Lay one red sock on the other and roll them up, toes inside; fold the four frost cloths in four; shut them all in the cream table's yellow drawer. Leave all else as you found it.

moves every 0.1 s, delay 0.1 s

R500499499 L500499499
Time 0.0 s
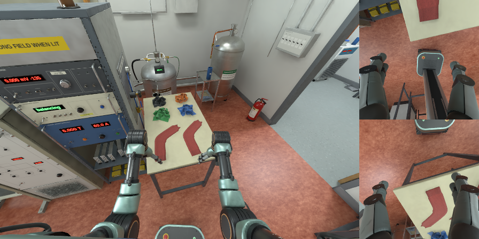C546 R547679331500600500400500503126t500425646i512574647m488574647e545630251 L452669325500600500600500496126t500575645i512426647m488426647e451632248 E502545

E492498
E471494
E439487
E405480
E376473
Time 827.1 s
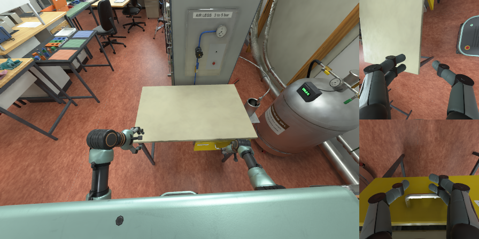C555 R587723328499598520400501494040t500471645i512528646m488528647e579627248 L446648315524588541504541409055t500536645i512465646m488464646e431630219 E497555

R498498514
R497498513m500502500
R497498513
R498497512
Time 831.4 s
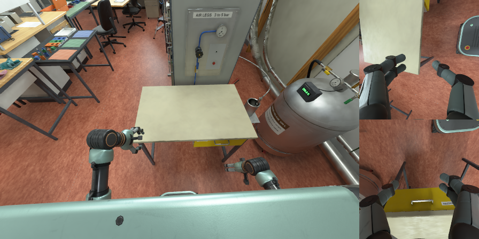C555 R583697291499598521400500497085t500448646i512550646m488551646e597614205 L446648315524588541504541409055t500536645i512465646m488464646e431630219 E497555

R499496498
hold
hold
hold
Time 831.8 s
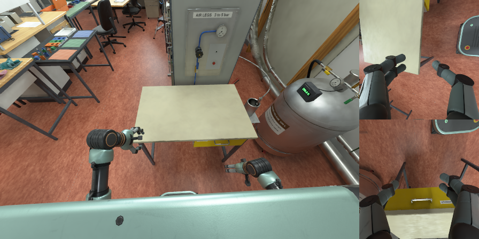C555 R582695290499598521400500497085t500448646i512550646m488551646e598613204 L446648315524588541504541409055t500536645i512465646m488464646e431630219 E497555

hold
hold
hold
hold
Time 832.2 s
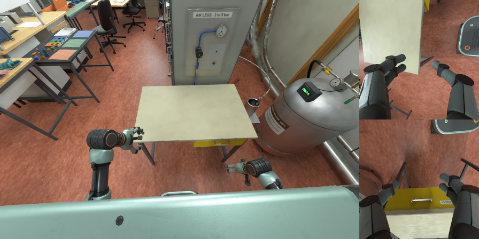C555 R582695290499598521400500497085t500448646i512550646m488551646e598613204 L446648315524588541504541409055t500536645i512465646m488464646e431630219 E497555

hold
hold
hold
hold
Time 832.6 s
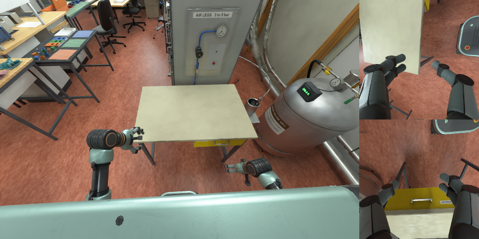C555 R582695290499598521400500497085t500448646i512550646m488551646e598613204 L446648315524588541504541409055t500536645i512465646m488464646e431630219 E497555

done
